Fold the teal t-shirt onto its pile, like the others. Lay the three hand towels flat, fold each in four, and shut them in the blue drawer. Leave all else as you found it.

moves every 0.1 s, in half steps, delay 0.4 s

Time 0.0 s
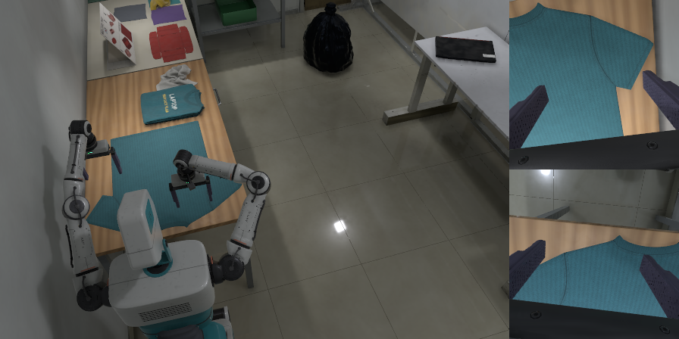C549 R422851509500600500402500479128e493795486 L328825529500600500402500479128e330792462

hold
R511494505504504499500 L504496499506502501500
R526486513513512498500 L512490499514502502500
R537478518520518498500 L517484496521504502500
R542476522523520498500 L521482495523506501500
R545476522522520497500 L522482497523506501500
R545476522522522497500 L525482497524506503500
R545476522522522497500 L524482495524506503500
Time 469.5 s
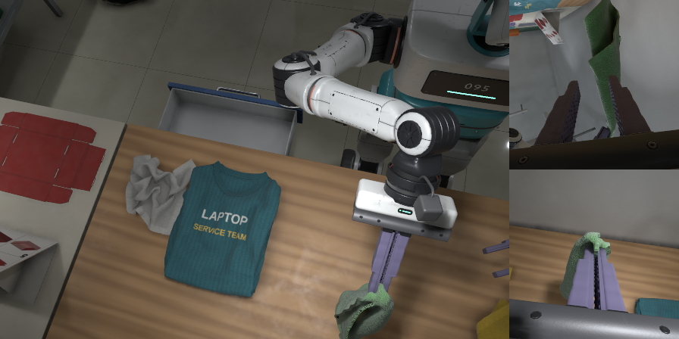C570 R529677258482571431403500525003e501673352 L599741277403507476524500403039e726730336

hold
hold
hold
hold
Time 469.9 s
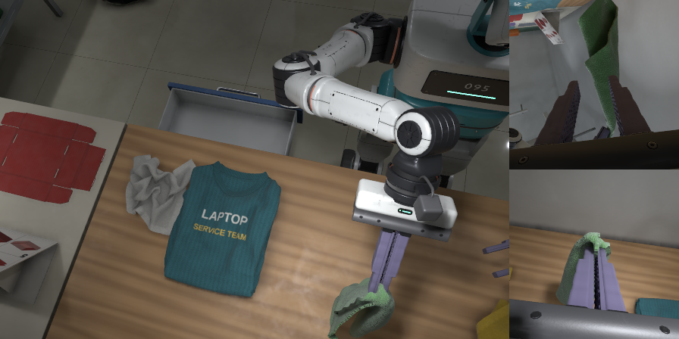C570 R529677258482571431403500525003e501673352 L599741277403507476524500403039e726730336

hold
hold
hold
hold
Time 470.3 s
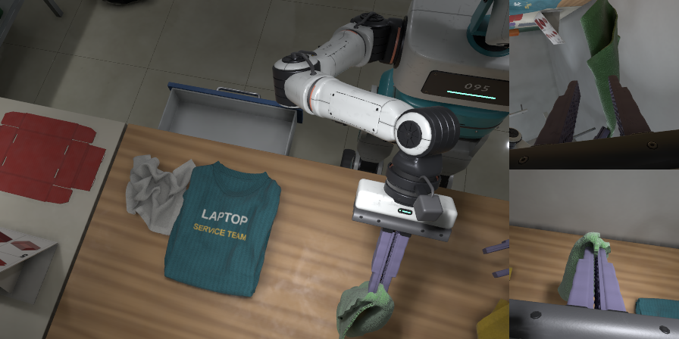C570 R529677258482571431403500525003e501673352 L599741277403507476524500403039e726730336

hold
hold
hold
hold
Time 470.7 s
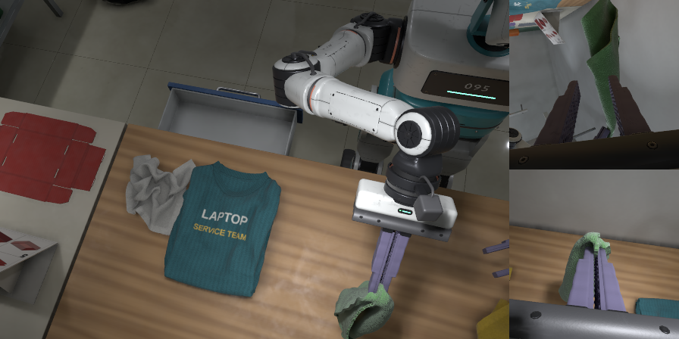C570 R529677258482571431403500525003e501673352 L599741277403507476524500403039e726730336

hold
hold
hold
hold
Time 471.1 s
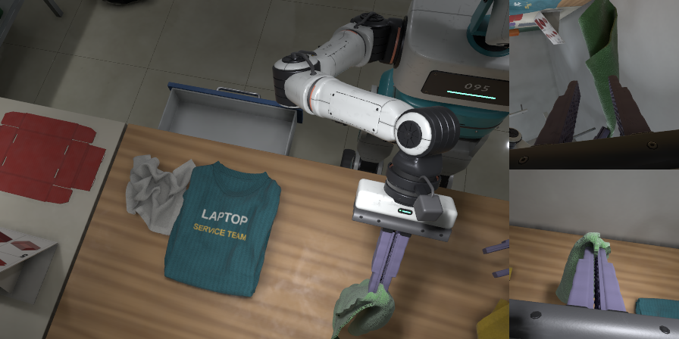C570 R529677258482571431403500525003e501673352 L599741277403507476524500403039e726730336

hold
hold
hold
hold
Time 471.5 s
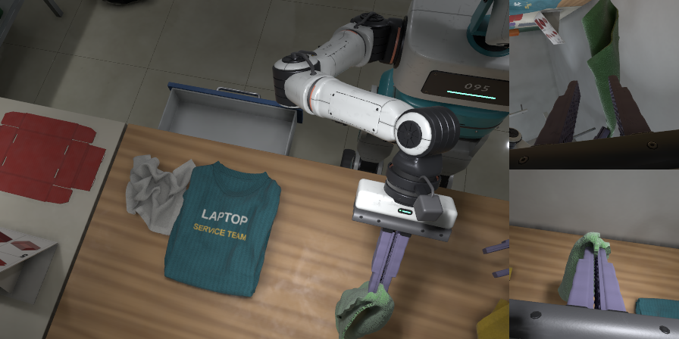C570 R529677258482571431403500525003e501673352 L599741277403507476524500403039e726730336

hold
hold
hold
hold
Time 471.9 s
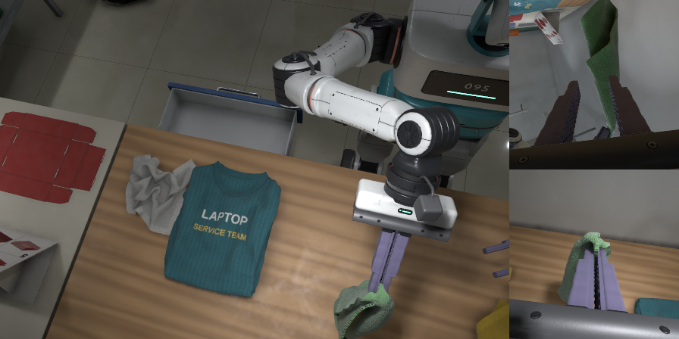C570 R529677258482571431403500525003e501673352 L599741277403507476524500403039e726730336

hold
hold
hold
hold
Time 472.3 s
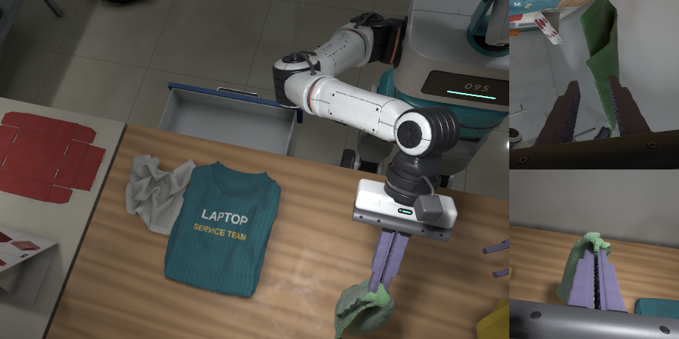C570 R529677258482571431403500525003e501673352 L599741277403507476524500403039e726730336

hold
hold
hold
hold
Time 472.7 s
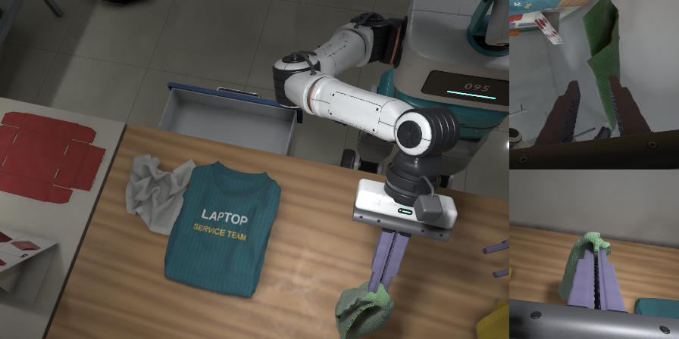C570 R529677258482571431403500525003e501673352 L599741277403507476524500403039e726730336

hold
hold
hold
hold
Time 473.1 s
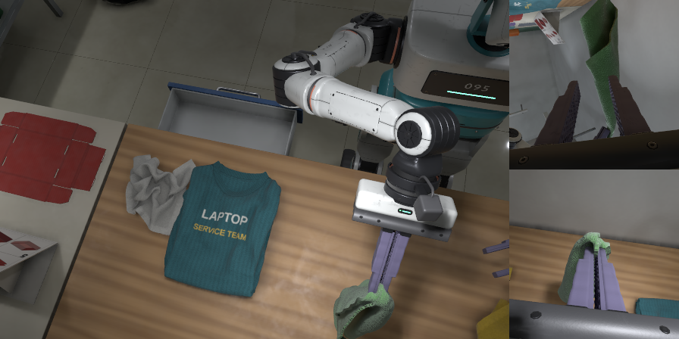C570 R529677258482571431403500525003e501673352 L599741277403507476524500403039e726730336

hold
hold
hold
hold
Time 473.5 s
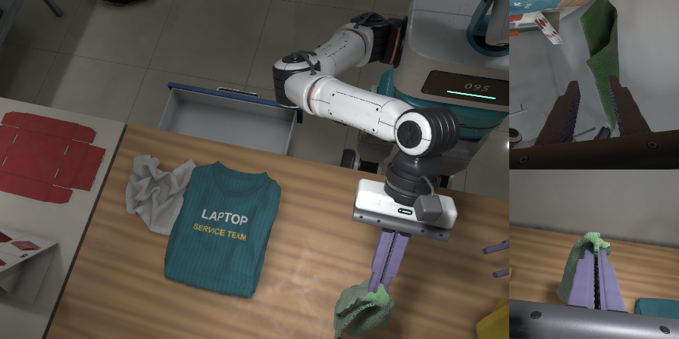C570 R529677258482571431403500525003e501673352 L599741277403507476524500403039e726730336

hold
hold
hold
hold
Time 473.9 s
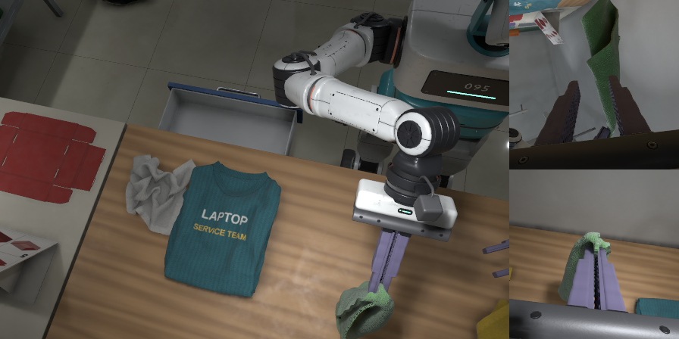C570 R529677258482571431403500525003e501673352 L599741277403507476524500403039e726730336

hold
hold
hold
hold
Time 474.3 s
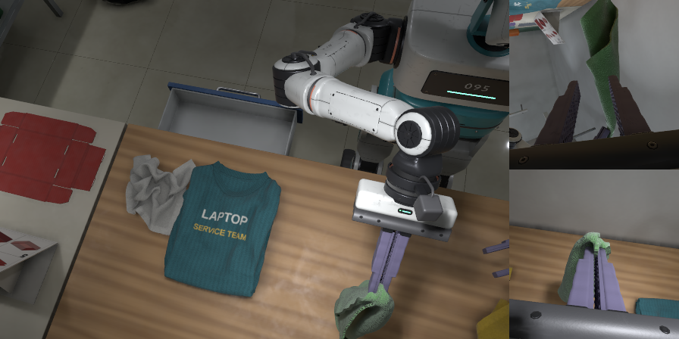C570 R529677258482571431403500525003e501673352 L599741277403507476524500403039e726730336

hold
hold
hold
hold
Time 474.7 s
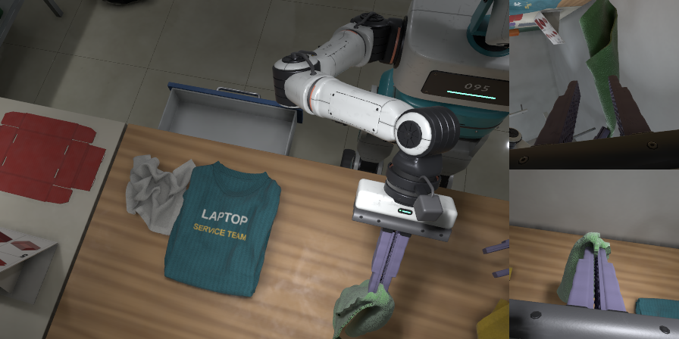C570 R529677258482571431403500525003e501673352 L599741277403507476524500403039e726730336

hold
hold
hold
hold
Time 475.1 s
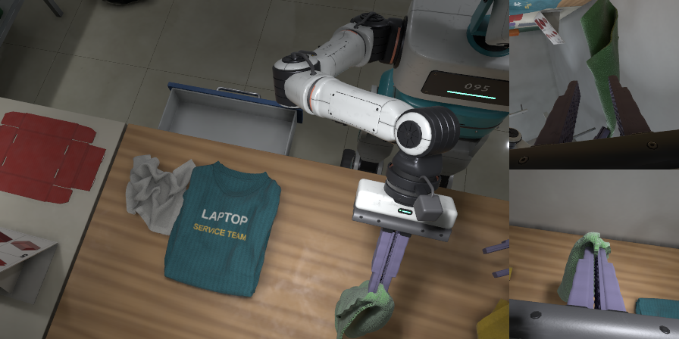C570 R529677258482571431403500525003e501673352 L599741277403507476524500403039e726730336

hold
hold
R500498500496510489500
R499498502493520481500
R499498502493524477500
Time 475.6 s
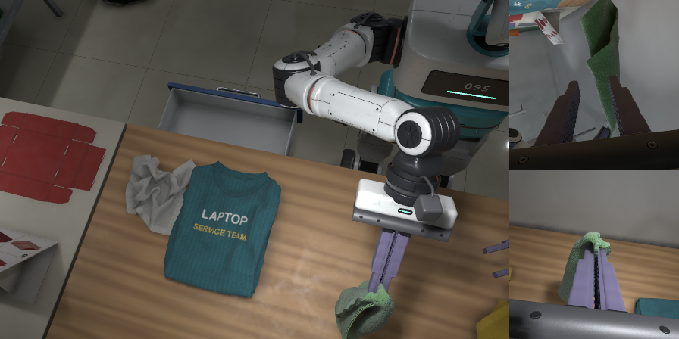C570 R529677258482571431403500525003e501673352 L599741277403507476524500403039e726730336

R497496501493524477500
R497496501493524477500
R497498501493524477500
R497498501493524477500
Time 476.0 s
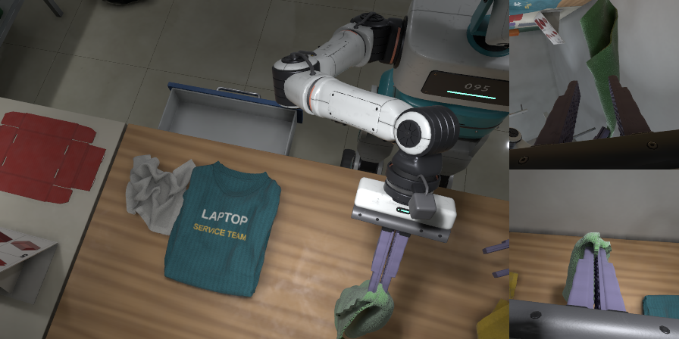C570 R529677259482570431406508532003e501673352 L599741277403507476524500403039e726730336

R497498501493524477500
R497498501493524477500
R497498501493522477500
R497498501493522477500
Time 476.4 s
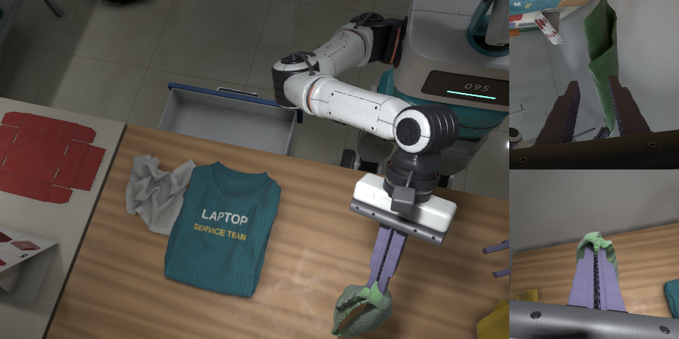C570 R529677259482570431416526548003e501673351 L599741277403507476524500403039e726730336

R497498501493524477500
R497500501493524477500
R497500501493522477500
R496500500493522477500
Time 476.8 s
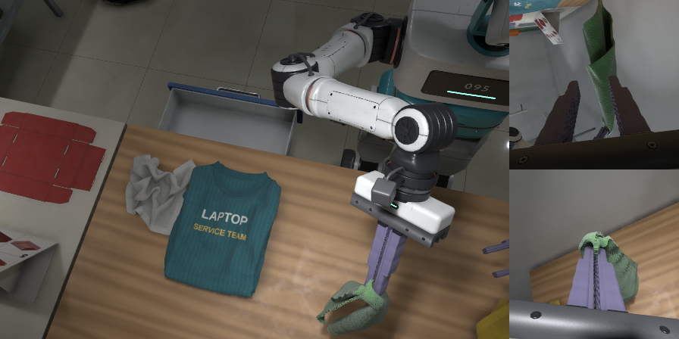C570 R528676259482570430434544561003e500674351 L599741277403507476524500403039e726730336

R496500500495522478500
R495500502495522478500
R495500502493524477500
R495500502493524477500
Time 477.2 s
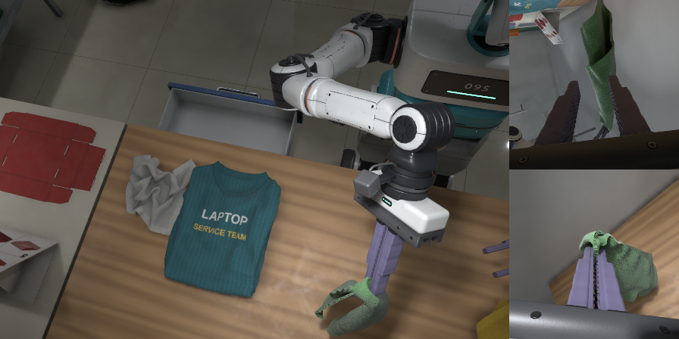C570 R527676259482569430452556568003e500675351 L599741277403507476524500403039e726730336

R497500501495522478500
R497500501495522478500
R497500501495522478500
R497498501493522477500
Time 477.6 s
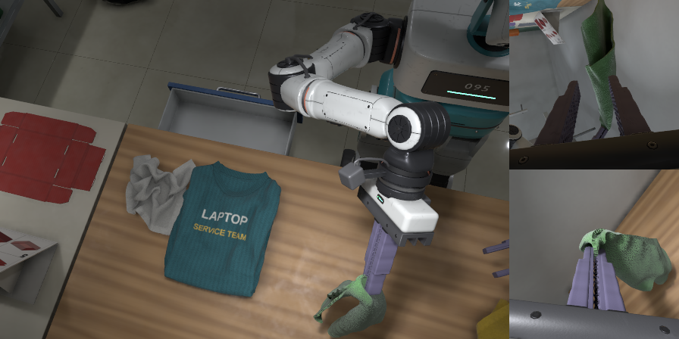C570 R526676259482569430475565571003e499675351 L599741277403507476524500403039e726730336

R498498499494522480500
R500500500497514488500
hold
hold
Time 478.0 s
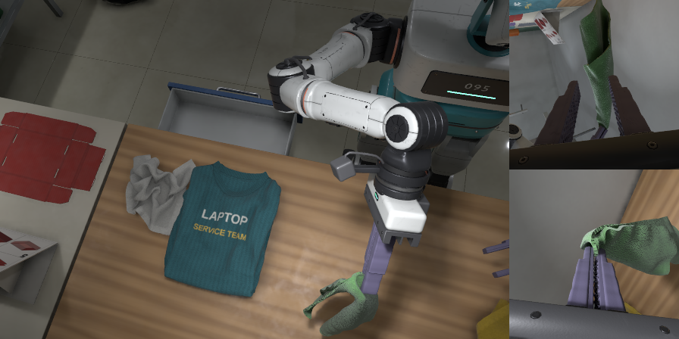C570 R525676260482570431499570571003e499676351 L599741277403507476524500403039e726730336

hold
hold
hold
hold
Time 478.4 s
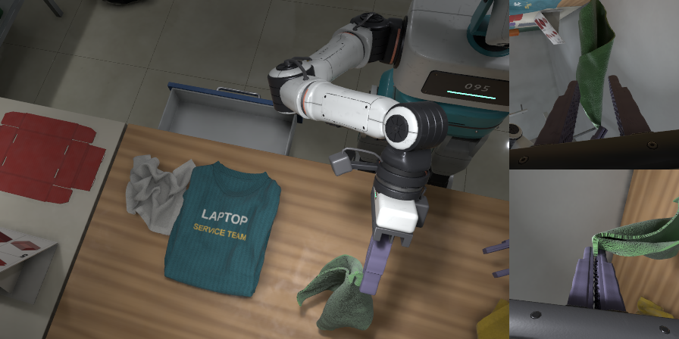C570 R525676260482570431514572568003e499676351 L599741277403507476524500403039e726730336

hold
hold
hold
hold
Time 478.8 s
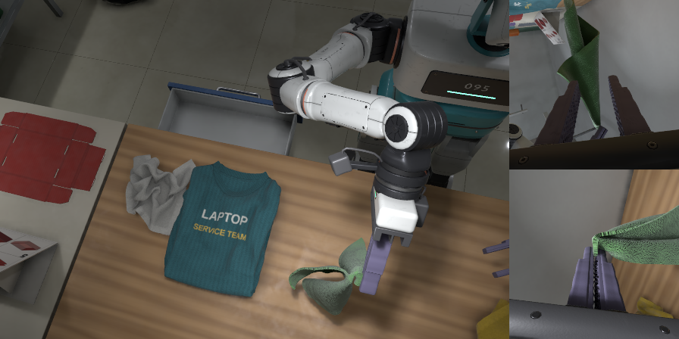C570 R525676260482570431514572568003e499676351 L599741277403507476524500403039e726730336

hold
hold
hold
hold
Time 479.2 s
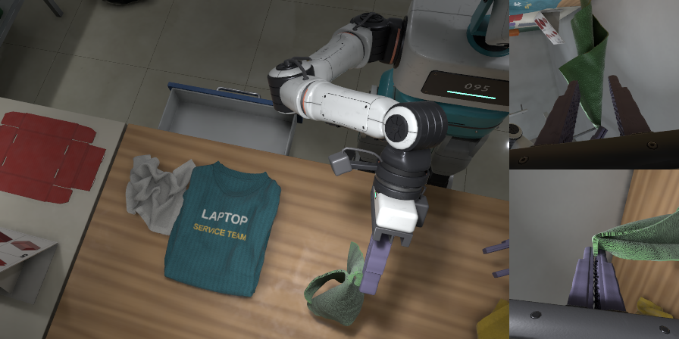C570 R525676260482570431514572568003e499676351 L599741277403507476524500403039e726730336

hold
hold
hold
hold
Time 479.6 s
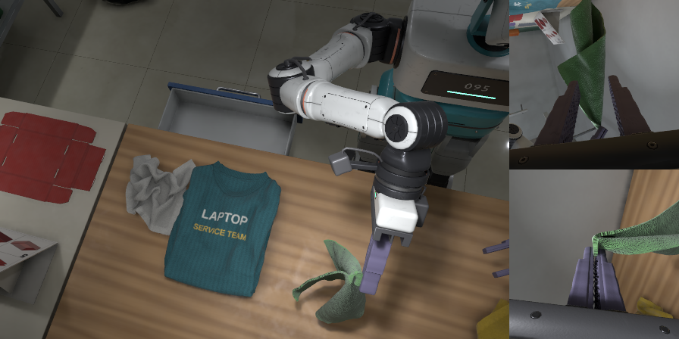C570 R525676260482570431514572568003e499676351 L599741277403507476524500403039e726730336

hold
hold
hold
hold
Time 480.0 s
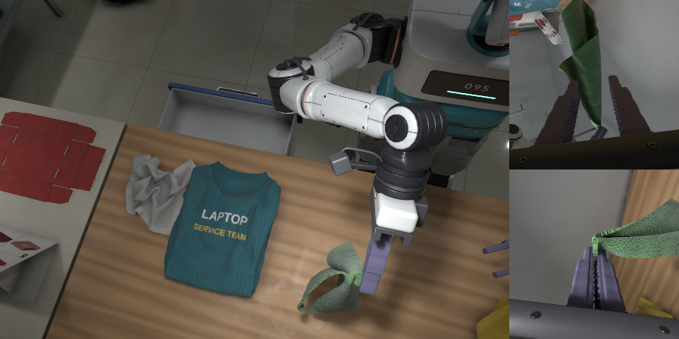C570 R525676260482570431514572568003e499676351 L599741277403507476524500403039e726730336

hold
hold
hold
hold
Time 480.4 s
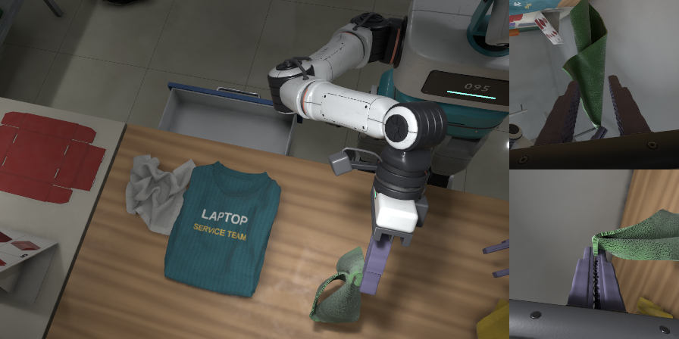C570 R525676260482570431514572568003e499676351 L599741277403507476524500403039e726730336

hold
hold
hold
hold
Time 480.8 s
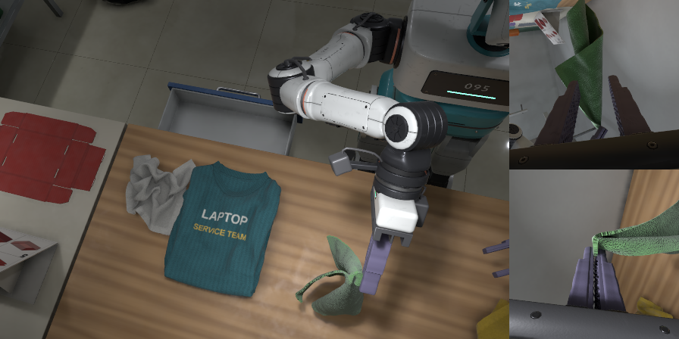C570 R525676260482570431514572568003e499676351 L599741277403507476524500403039e726730336

hold
hold
hold
hold
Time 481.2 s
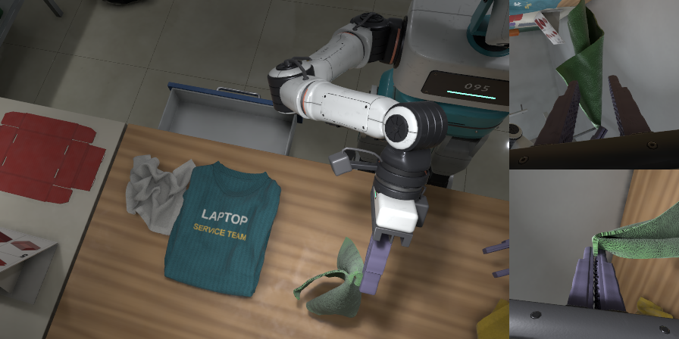C570 R525676260482570431514572568003e499676351 L599741277403507476524500403039e726730336

hold
hold
hold
hold
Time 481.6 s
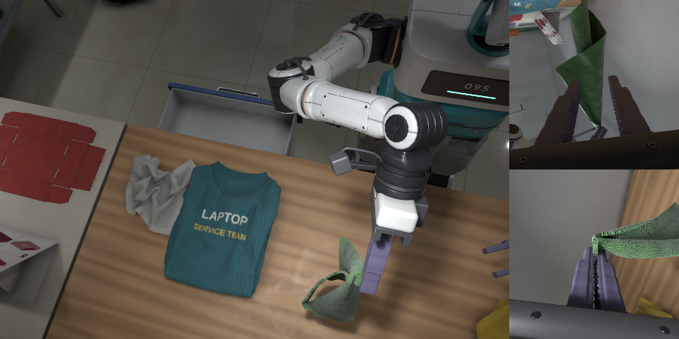C570 R525676260482570431514572568003e499676351 L599741277403507476524500403039e726730336

hold
hold
hold
hold
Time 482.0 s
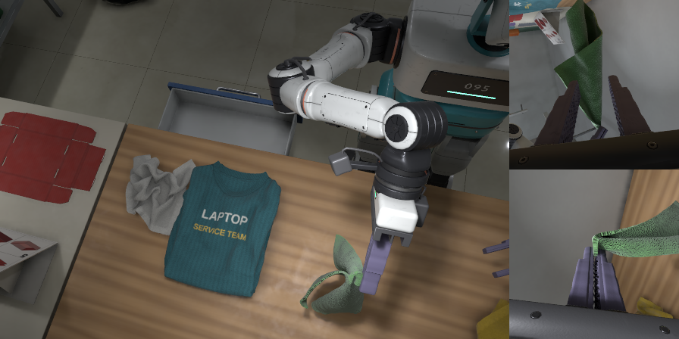C570 R525676260482570431514572568003e499676351 L599741277403507476524500403039e726730336

hold
hold
hold
hold
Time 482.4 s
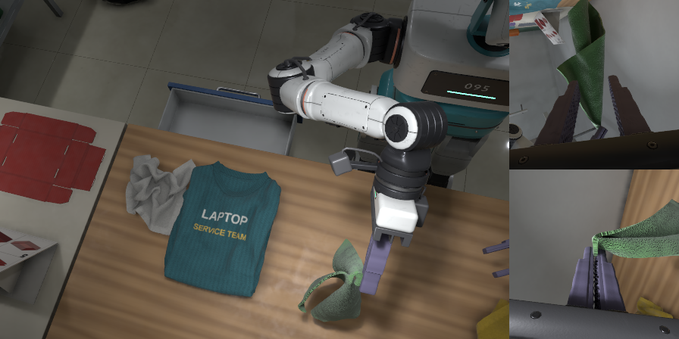C570 R525676260482570431514572568003e499676351 L599741277403507476524500403039e726730336

hold
hold
hold
hold
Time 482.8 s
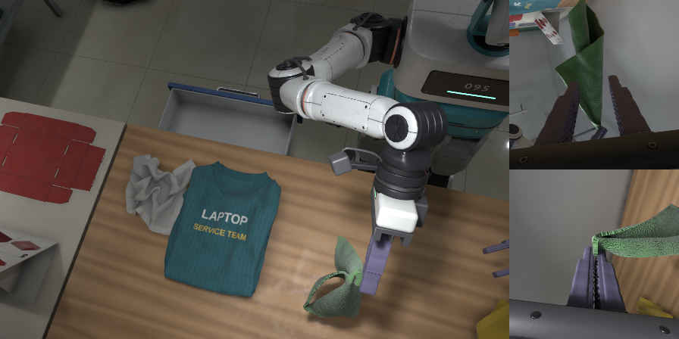C570 R525676260482570431514572568003e499676351 L599741277403507476524500403039e726730336

hold
hold
hold
hold
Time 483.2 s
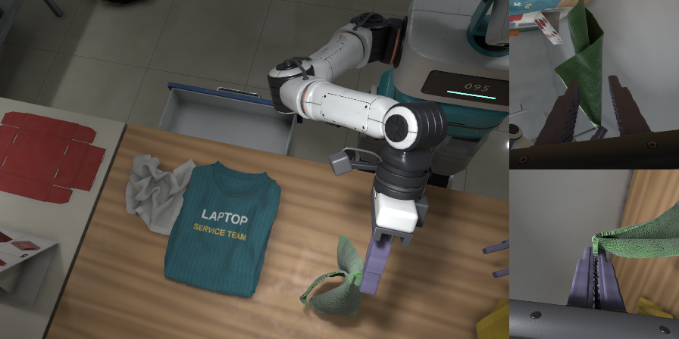C570 R525676260482570431514572568003e499676351 L599741277403507476524500403039e726730336

hold
hold
hold
hold
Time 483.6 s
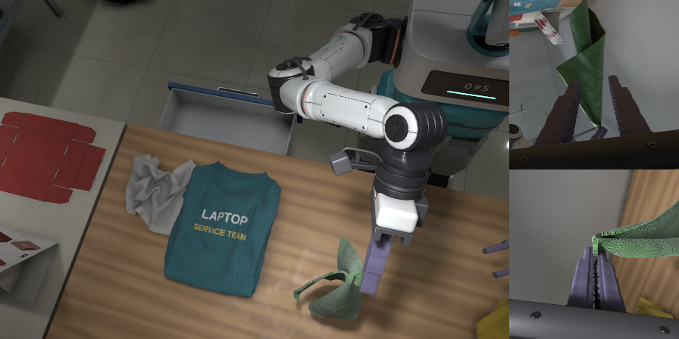C570 R525676260482570431514572568003e499676351 L599741277403507476524500403039e726730336

hold
hold
hold
hold
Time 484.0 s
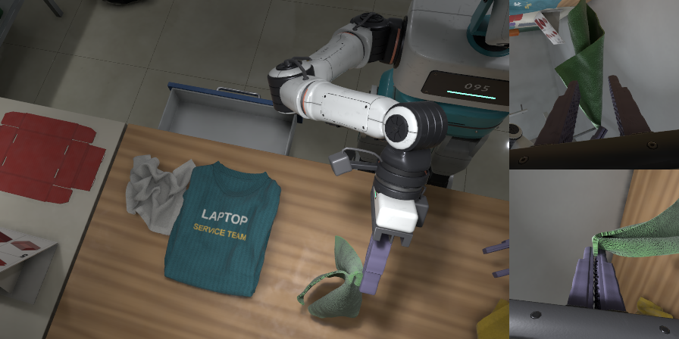C570 R525676260482570431514572568003e499676351 L599741277403507476524500403039e726730336

hold
hold
hold
hold
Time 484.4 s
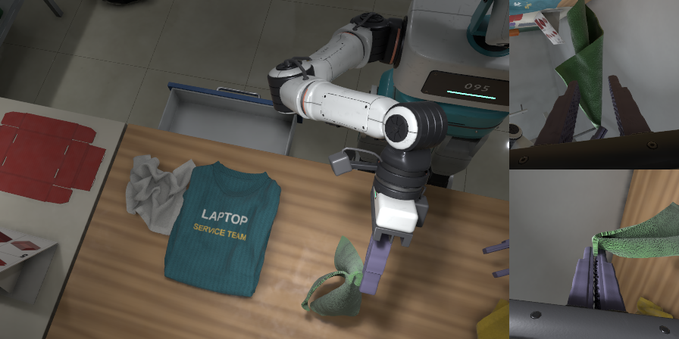C570 R525676260482570431514572568003e499676351 L599741277403507476524500403039e726730336

hold
hold
hold
hold
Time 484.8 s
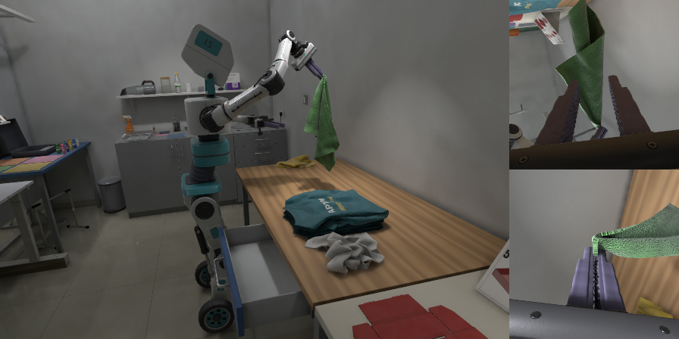C517 R588506627570570516433572480003e520506561 L539571684566507425575500566039e427560768

hold
hold
hold
hold
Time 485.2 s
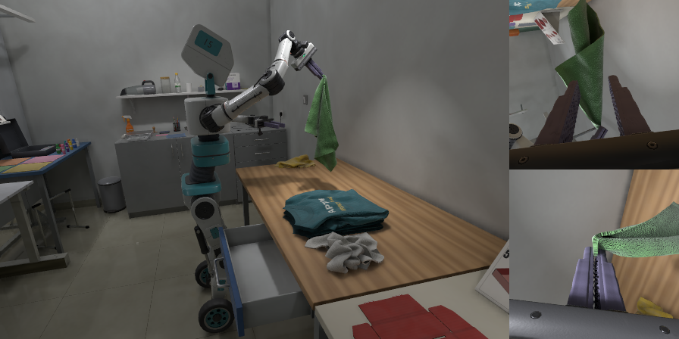C517 R588506627570570516433572480003e520506561 L539571684566507425575500566039e427560768

hold
hold
hold
hold
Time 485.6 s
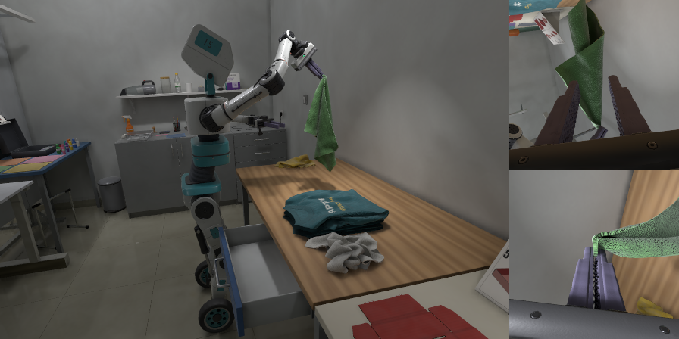C517 R588506627570570516433572480003e520506561 L539571684566507425575500566039e427560768

hold
hold
hold
hold
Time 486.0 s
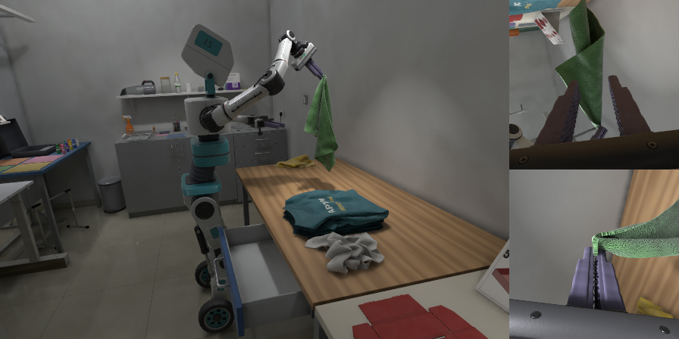C517 R588506627570570516433572480003e520506561 L539571684566507425575500566039e427560768

hold
hold
R503500498500506500500 L498500491500496500500
R505498496500512500500 L498500481500492500500
